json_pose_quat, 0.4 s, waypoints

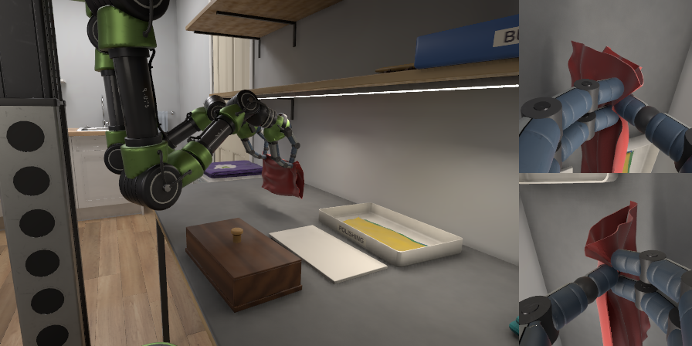R 543 -82 984, 46 -1 -89, -89 1 -46, 0, tips 0 1 142, 12 13 143, -12 11 146. L 532 99 978, 46 -1 -89, 89 -1 46, 0, tips 0 15 143, 12 4 144, -12 4 144. Base. Camera 11 -918 1147, 44 87 -20, 89 -45 1
{"right": {"position": [0.543, -0.082, 0.984], "rotation": [0.164, -0.684, 0.690, -0.169], "gripper": 0.000, "thumb": [0.000, 0.001, 0.142], "index": [0.012, 0.013, 0.143], "middle": [-0.012, 0.011, 0.146]}, "left": {"position": [0.532, 0.099, 0.978], "rotation": [0.170, 0.690, 0.683, 0.167], "gripper": 0.000, "thumb": [0.000, 0.015, 0.143], "index": [0.012, 0.004, 0.144], "middle": [-0.012, 0.004, 0.144]}, "base": [0.000, 0.000, 0.000]}

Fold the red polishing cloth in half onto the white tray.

{"right": {"position": [0.559, -0.082, 0.994], "rotation": [0.180, -0.680, 0.687, -0.184], "thumb": [0.000, 0.018, 0.131], "index": [0.012, 0.003, 0.139], "middle": [-0.012, -0.007, 0.138]}, "left": {"position": [0.547, 0.099, 0.987], "rotation": [0.185, 0.686, 0.680, 0.181], "thumb": [0.000, -0.002, 0.135], "index": [0.012, 0.018, 0.137], "middle": [-0.012, 0.017, 0.136]}}
